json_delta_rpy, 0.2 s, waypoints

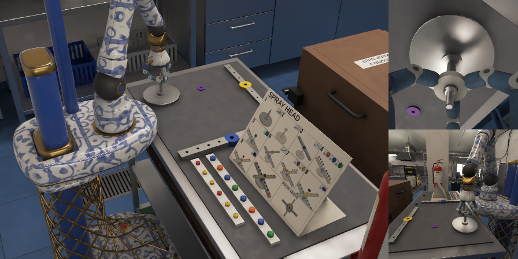R 336 231 91, 1 0 -100, 0 100 0, 33, tips 0 -27 132, 19 12 132, -21 12 133. Base. Camera -296 -1446 1206, 34 72 -61, 90 -43 0

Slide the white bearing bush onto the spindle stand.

{"arm": {"position": {"x": 0.1, "y": 0.4, "z": -44.4}, "rotation": {"roll": 0.2, "pitch": 0.8, "yaw": 0.0}, "grip": 0.13, "thumb": {"thumb_x": 0.0, "thumb_y": 3.9, "thumb_z": -1.7}, "index": {"index_x": -4.3, "index_y": -3.4, "index_z": -2.7}, "middle": {"middle_x": 4.6, "middle_y": -3.4, "middle_z": -2.3}}, "base": {"forward": 0.1, "left": 0.0, "turn_left": 0.0}}
